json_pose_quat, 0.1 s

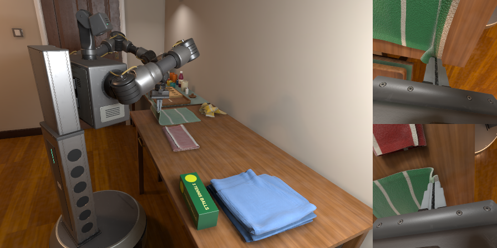R 440 -33 871, -4 2 -100, -90 44 4, 3. L 537 176 872, -4 2 -100, -91 41 4, 3. Base. Camera -414 -1013 1353, 69 60 -41, 67 -74 6
{"right": {"position": [0.440, -0.033, 0.871], "rotation": [0.011, 0.530, -0.848, -0.019], "gripper": 0.003}, "left": {"position": [0.537, 0.176, 0.872], "rotation": [0.011, 0.544, -0.839, -0.016], "gripper": 0.003}, "base": [0.000, 0.000, 0.000]}

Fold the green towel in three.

{"right": {"position": [0.463, -0.044, 0.873], "rotation": [0.019, 0.530, -0.847, -0.027], "gripper": 0.001}, "left": {"position": [0.559, 0.166, 0.872], "rotation": [0.015, 0.539, -0.842, -0.029], "gripper": 0.000}}
